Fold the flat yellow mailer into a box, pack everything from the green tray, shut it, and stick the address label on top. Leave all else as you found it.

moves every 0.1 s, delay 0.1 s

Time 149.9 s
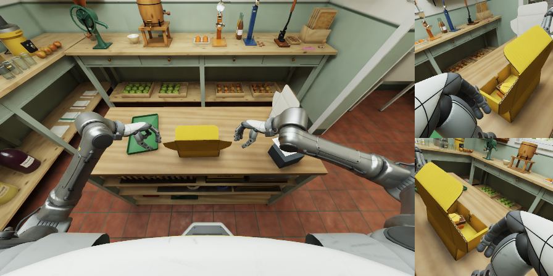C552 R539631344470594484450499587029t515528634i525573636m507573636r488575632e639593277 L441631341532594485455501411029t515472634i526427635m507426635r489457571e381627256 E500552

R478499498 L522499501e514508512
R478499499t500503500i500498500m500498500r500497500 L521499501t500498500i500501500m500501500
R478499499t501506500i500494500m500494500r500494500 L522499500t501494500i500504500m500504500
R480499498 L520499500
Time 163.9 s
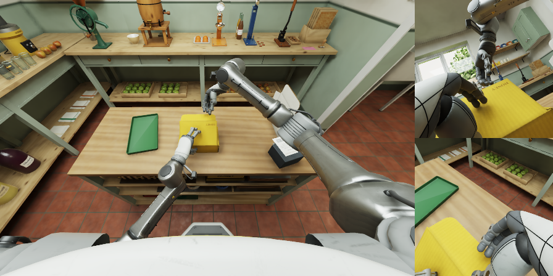C552 R499625389480583449453538580030t515528634i524574635m506574636r488574631e578593325 L487648357535563569492576435079t511497634i526402636m507400635r489457571e423649233 E500552

R457521512505467501500
R465520508505474501500e438471510
R481516500504486501500e469485504 Lm499502500
R497513495e496501500
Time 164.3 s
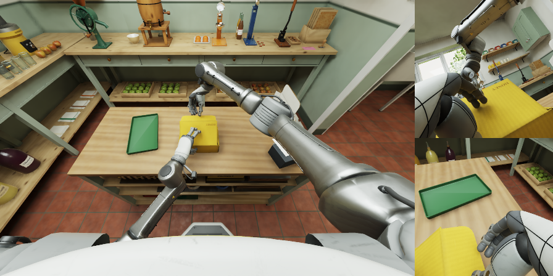C552 R485634394500586449424533556030t515528634i524574635m506574636r488574631e553581331 L488648357535563569492576435079t511497634i526402636m507401635r489457571e424649233 E500552

R503512493 Lm499502500
R503512492 Lm500502500
R500511490
R500509488 Lm501500500
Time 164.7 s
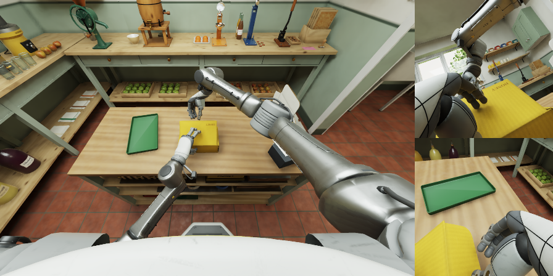C552 R485639391500587450423532556029t515529634i524574635m506574636r488574631e553583330 L487648357535563569492576435078t511497634i526402636m506403635r489457571e423649233 E500552

R500508486 Lm501499500
R501507486
R501507485
R500506488 L501499501498499501500m500499501
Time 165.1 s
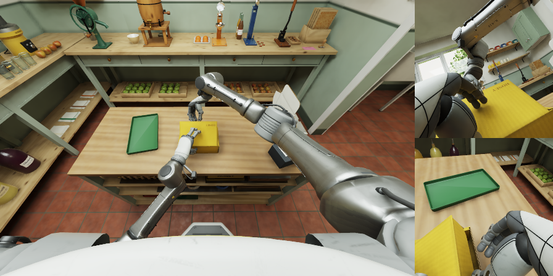C552 R485642387500587450423532556029t515529634i524574635m506574636r488574631e557588329 L488648357535563569492576435078t511497634i526402636m507403635r489457571e423649233 E500552

R500507494t500498501 L501500503494498502500m499498501
R500507500 L501501504491497503500
R500508502t499497501 L501502504490497504500t500500499
R500508503 L501503503490498503500
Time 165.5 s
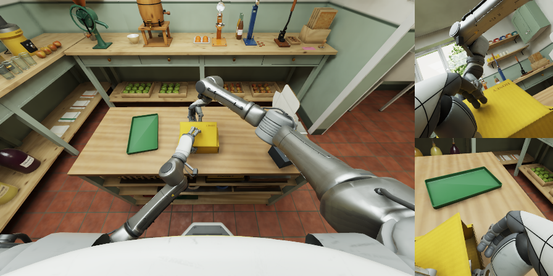C552 R485645386500587450423532556028t515529634i524574635m506574636r488574631e558591328 L488648358531570565492570429078t511497634i526402636m507402635r489457571e417647240 E500552

R500509503t499496500 L501503503491498503500
R500508502 L501502503492498503500
R500507502t499495500 L500502503493498502500
R500506502t499495501 L500502502493499502500e494495519
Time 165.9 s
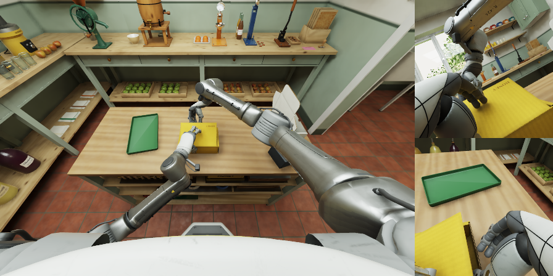C552 R485649387500587450423532555028t515529634i524574635m506574636r488574631e555591327 L488649359527578557492561421079t511497633i526402636m507401635r489457571e413645248 E500552

R500506501 L500502502493499502500
R501505501t499495501 L500502502494499501500
Lm498500500
hold
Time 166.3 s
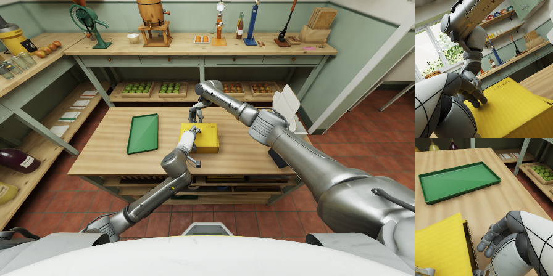C552 R485652388500587450423532555029t515528634i524574635m506574636r488574631e552590327 L488650359525582552492555417079t511497633i526402636m507401635r489457571e411644253 E500552

hold
R501490507
R502482514t499495500 L500500500498500501500
R507477513 L500501502495500501500
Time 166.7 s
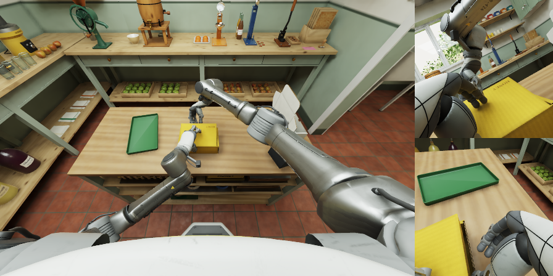C552 R485650391500587450423532556031t515526635i524574635m506574636r488574631e551589328 L488650359525582551492554416079t511497633i526402636m506400635r489457571e411644254 E500552

R514478509t500501500 L500503503492500502500m499501501
R520478505t501503500 L501503504490499502500
R521478503 L501503504489499503500m500502501
R522478502t500502500 L501503503489499503500m500501500
